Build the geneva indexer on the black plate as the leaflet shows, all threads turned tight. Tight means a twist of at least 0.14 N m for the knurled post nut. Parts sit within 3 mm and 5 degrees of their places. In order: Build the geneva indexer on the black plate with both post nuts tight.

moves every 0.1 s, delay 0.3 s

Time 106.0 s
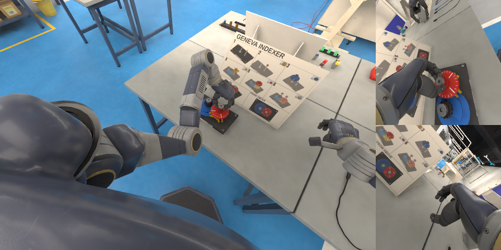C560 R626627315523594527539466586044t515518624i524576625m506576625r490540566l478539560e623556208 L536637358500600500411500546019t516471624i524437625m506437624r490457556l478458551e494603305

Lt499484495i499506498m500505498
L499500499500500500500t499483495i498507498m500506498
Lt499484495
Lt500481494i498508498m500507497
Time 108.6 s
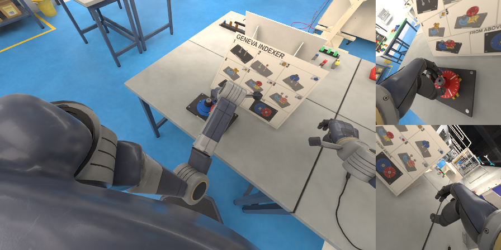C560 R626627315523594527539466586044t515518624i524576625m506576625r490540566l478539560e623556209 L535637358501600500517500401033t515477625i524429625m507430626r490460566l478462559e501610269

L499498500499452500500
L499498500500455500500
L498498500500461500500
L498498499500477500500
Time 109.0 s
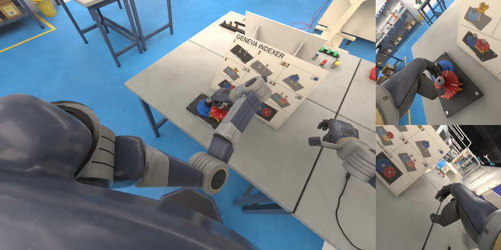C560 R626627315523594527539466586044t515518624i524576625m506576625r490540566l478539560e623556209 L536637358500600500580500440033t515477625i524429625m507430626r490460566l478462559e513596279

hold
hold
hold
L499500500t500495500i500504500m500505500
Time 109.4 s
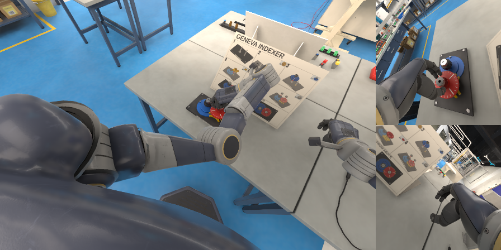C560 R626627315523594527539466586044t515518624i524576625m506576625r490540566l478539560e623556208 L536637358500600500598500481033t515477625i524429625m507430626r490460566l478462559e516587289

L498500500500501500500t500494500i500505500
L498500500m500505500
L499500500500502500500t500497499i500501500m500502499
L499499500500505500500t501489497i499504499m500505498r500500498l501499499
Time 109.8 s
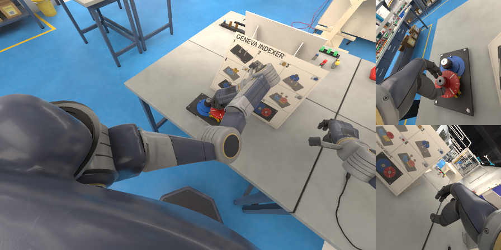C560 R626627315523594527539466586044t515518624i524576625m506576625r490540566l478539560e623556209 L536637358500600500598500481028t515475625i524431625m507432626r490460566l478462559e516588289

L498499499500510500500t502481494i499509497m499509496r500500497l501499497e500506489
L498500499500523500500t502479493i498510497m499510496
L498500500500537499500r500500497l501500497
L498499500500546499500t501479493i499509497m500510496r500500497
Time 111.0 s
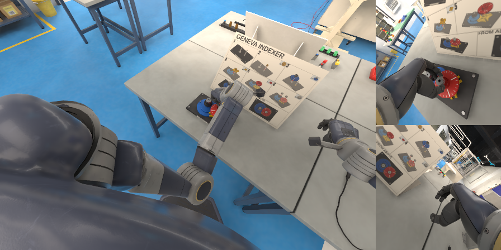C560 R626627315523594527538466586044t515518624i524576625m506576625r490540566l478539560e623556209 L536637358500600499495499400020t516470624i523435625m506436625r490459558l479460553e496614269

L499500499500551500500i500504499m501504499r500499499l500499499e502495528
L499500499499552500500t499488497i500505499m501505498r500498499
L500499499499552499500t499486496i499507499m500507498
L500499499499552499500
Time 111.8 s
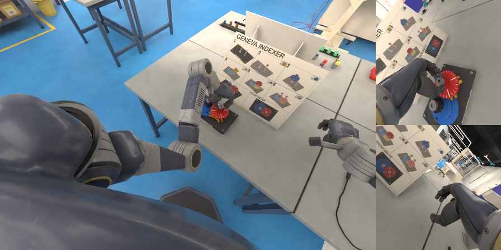C560 R626627315523594527539466586044t515518624i524576625m506576625r490540566l478539560e623556208 L536637358499600500400499506020t514471624i523436625m506436625r490457556l478458551e495608295

L499499499500540499500t500491498i499502499m500503499
L498499499500524499500
Lt500489497i499503499m500504499
Lt500488497i500504499m500505498
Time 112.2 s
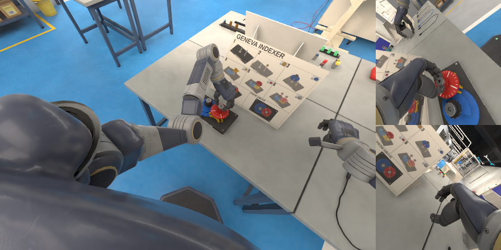C560 R626627315523594527539466586044t515518624i524576625m506576625r490540566l478539560e623556208 L536637358500600500430500572021t514472624i524436625m506436625r490457556l478458551e494597311

Lt500487497i500505499m500506498
Lt500490498i500504499m500505499
Lt500497500i499501500m500502500
L499499499500499500500t500501500i499499500m500499500
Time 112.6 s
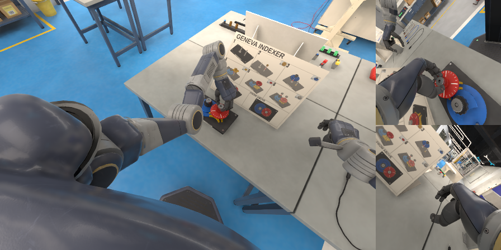C560 R626627315523594527539466586044t515518624i524576625m506576625r490540566l478539560e623556208 L536637358500600500441500581020t514471624i524435625m506436625r490457556l478458551e494595313

L499500499500496500500t500502500i499497500m500498500
L499500499500490500500t500503500i500496500m500496500
L499499499500476500500t500503500i500496500m500496500e502514483
L499499499500462500500i500498500
L499500499500454500500
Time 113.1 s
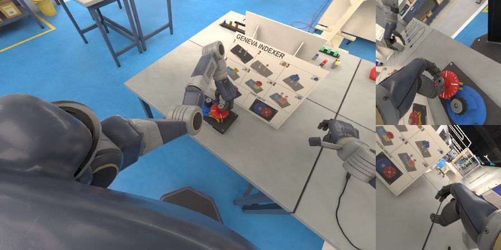C560 R626627315523594527539466586044t515518624i524576625m506576625r490540566l478539560e623556208 L536637358500600500435500576026t514474625i523433625m506434626r490457556l478458551e494597311

L499500499500450500500m500498500r500502504l500501504
L498499499500449500500t501501500i501499500r500501503l500501503e500523458
L498499500500449500500r500502507l501502506
L499500500500448500500r500501504l500501503
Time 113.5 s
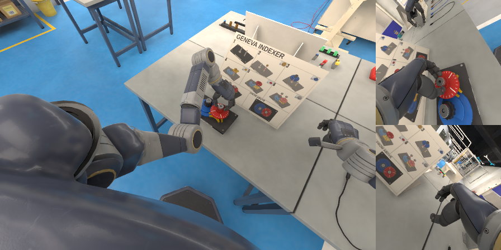C560 R626627315523594527539466586044t515518624i524576625m506576625r490540566l478539560e623556208 L536638358500600500402500519030t514476625i523431625m506431626r490457556l478459552e494608296

L499500500500448501500r500500504l500500503
L499499499500449501500r500500502l500500502e498507467
L500499499501449500500r500500502
L500500499501448500500
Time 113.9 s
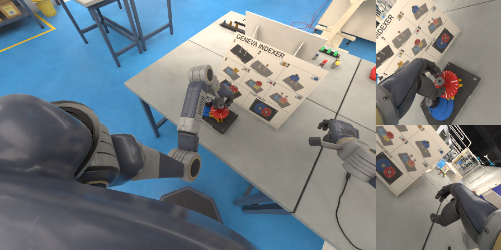C560 R626627315522594527539466586044t515518624i524576625m506576625r490540566l478539560e623556208 L535637358500600499417499444032t515477625i524430625m506429626r490459563l478460557e492616279

L500500500500448501500r500500502l501500501
L500500500500448501500r500501501
L500500499500448501500r500501501
L500499499500448501500
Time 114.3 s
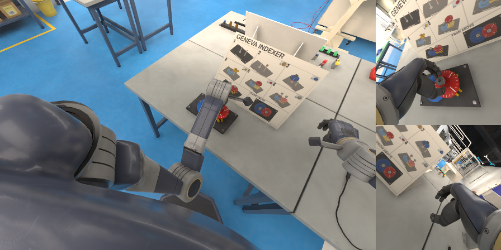C560 R626627315523594527539466586044t515518624i524576625m506576625r490540566l478539560e623556209 L535637358500600499482499402032t515477625i524430625m506429626r490459565l478461559e495615269

L500498499500448501500e535467516
L500498499500448501500
L500499500500449501500
L499499500500453501500
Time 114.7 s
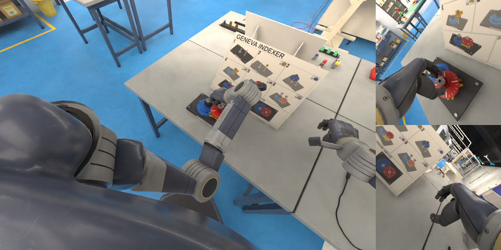C560 R626627315523594527539466586044t515518624i524576625m506576625r490540566l478539560e623556209 L535637358501600500558499418032t515477625i524430625m506429626r490460566l479460559e508604271

L498498500500460500500
L498497500500476500500
hold
hold
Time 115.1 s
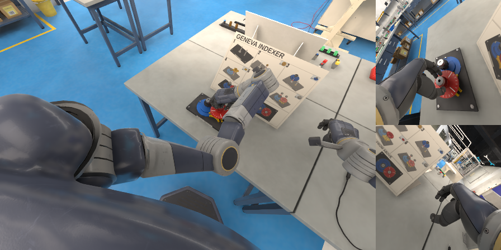C560 R626627315523594527539466586044t515518624i524576625m506576625r490540566l478539560e623556208 L536637358500600500597500475032t515477625i524430625m506429626r490460566l479460559e516589287

hold
Lt500495500i500504500m500505500
Lt500494500m500506500
L498500500500501499500i500505500m500506500
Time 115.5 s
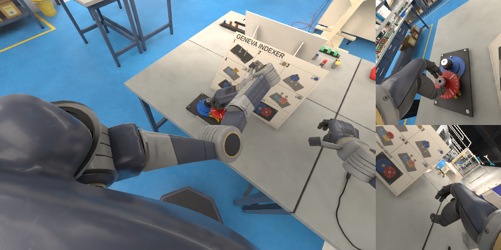C560 R626627315523594527539466586044t515518624i524576625m506576625r490540566l478539560e623556208 L536637358499600500598501482032t515477625i524430625m506429626r490460566l479460559e517587289

L498500499500502499500t500497499i499501500m500502499
L498500499500505500500t501487496i499504498m500505497r500500498l500500499
L498499499500510500500t502479493i499508498m500509496r500500497l500500497
L498499499500523500500t502478492i499509497m500509496e496516478
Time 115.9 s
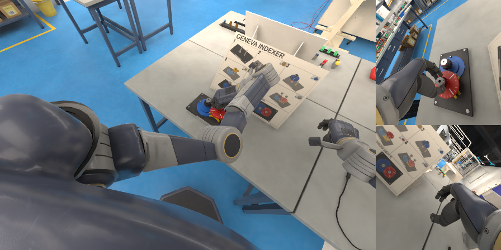C560 R626627315522594527539466586044t515518624i524576625m506576625r490540566l478539560e623556208 L536637358500600500598500481024t515473625i524434625m506435626r490460566l479460559e517587288

L498500500500537500500t502476491i499511497m500510496r500500497
L498500500500546500500r500500497l501499498
L498499500500550500500t501477492l501499498
L498499500500551500500t501478492i498510497r500500497l501499498
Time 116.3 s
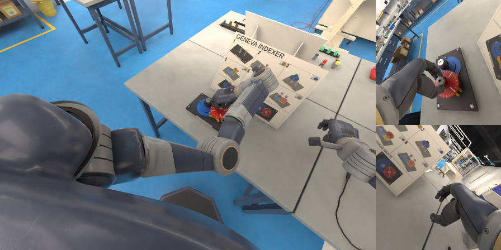C560 R626627315522594527538466586044t515518624i524576625m506576625r490540566l478539560e623556208 L535638358500600499586500448020t516470624i524435625m506436624r490460563l479460556e514595279

L499500500501552499500t500480493i498509497l500500498e472528482
L499500500500552499500t500482494i498508498m499508497r500499497l500500498
L499499500500552500500t500483495m500507498l500500498
L499499500500552500500i499508498l500499498
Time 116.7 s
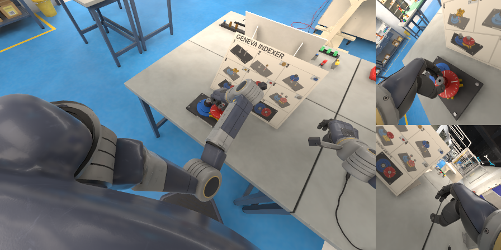C560 R626627315523594527539466586044t515518624i524576625m506576625r490540566l478539560e623556209 L536638358500600499525499403020t516470624i524435625m506436624r490460559l479459554e502610268

L499500500500551499500t500484495m500506498r500499499
L499500499500551499500t500485495i499507498
L499500499500552499500t499485496r499499499e501496528
L500500499499552499500t499486496r499499499
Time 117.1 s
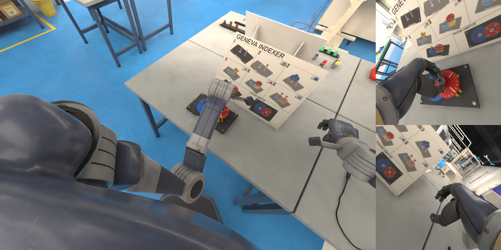C560 R626627315523594527538466586044t515518624i524576625m506576625r490540566l478539560e623556209 L536637358499600499449499414020t516471624i524435625m506436625r490459557l478459551e493616271

L500499499499552499500t499484495i499508498
L499499499500552500500t500483495m500507497r500499499
L499499499500552499500
L500499499500552499500t501483495e504473544
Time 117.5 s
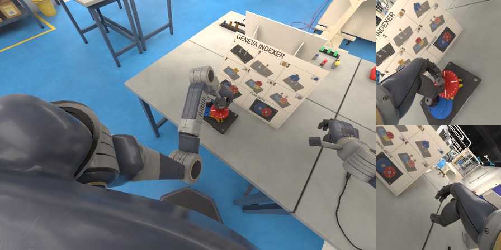C560 R626627315523594527539466586044t515518624i524576625m506576625r490540566l478539560e623556208 L536637358499600500403499476021t515471624i523435625m506436625r490458556l478458551e494613286

L499499499500551500500
L499499499500547500500
L499499499500540499500t501484495i499506498m500506498
L499499498500524499500
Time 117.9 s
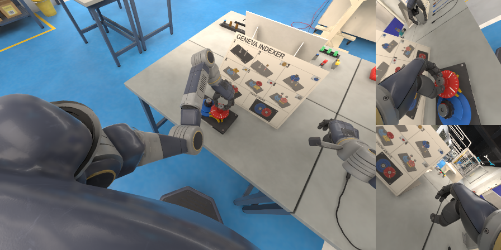C560 R626627315523594527538466586044t515518624i524576625m506576625r490540566l478539560e623556208 L536638358499600500415499552020t515471624i523435625m506436625r490457556l478458551e495602304

L498499498
hold
hold
Lt500491498i500503499m500503499
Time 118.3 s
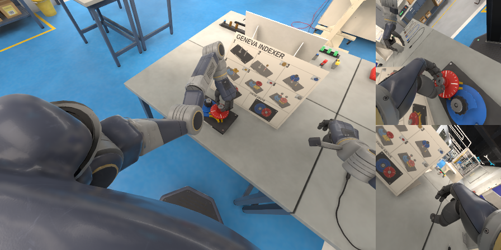C560 R626627315523594527539466586044t515518624i524576625m506576625r490540566l478539560e623556208 L535638358500600500441500581021t515471624i523435625m506436625r490457556l478458551e495595312

L499499498t501500500i500500501m500501500
L499499498500495500500t500502500i500498500m500499500
L499499499500489500500t500502500i500497500m500497500
L499500499500476500500t500502500i500496500m500496500
L499500499500462500500i500498500e503523472
L499500499500453500500t500501500i500501500
